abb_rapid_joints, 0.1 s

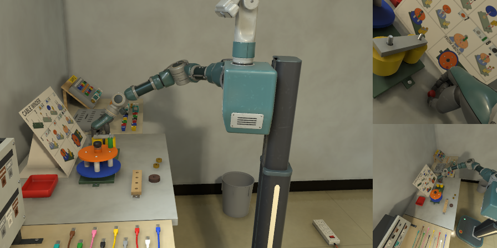R joints 82 48 -111 61 123 -31 -38, 670 -297 835, 1 0 -100, 84 54 1, 6, tips 15 31 125, 15 61 125, 7 44 74, -10 41 66, -21 39 59. Torso joints 709. Base. Camera 134 1171 1456, 8 -94 -32, -99 -10 3
MoveAbsJ [82.0,47.8,-110.7,60.7,123.1,-30.9,-38.3], vmax, fine, tool0;
g_MoveTo 6.0;
Set_thumb [15.0,31.5,124.5];
Set_index [15.5,61.4,125.5];
Set_middle [6.6,43.5,74.3];
Set_ring [-9.8,40.6,65.9];
Set_little [-21.5,39.0,59.4];
Set_torso [709.0];
Set_base [0.0,0.0,0.0];

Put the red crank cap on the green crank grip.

MoveAbsJ [81.8,47.8,-110.6,60.7,123.1,-30.8,-38.4], vmax, fine, tool0;
g_MoveTo 0.0;
Set_thumb [16.0,45.5,120.5];
Set_index [17.5,49.4,121.5];
Set_middle [6.6,43.5,71.4];
Set_ring [-9.9,40.6,63.0];
Set_little [-20.5,39.0,56.4];
Set_base [0.0,-0.1,0.0];
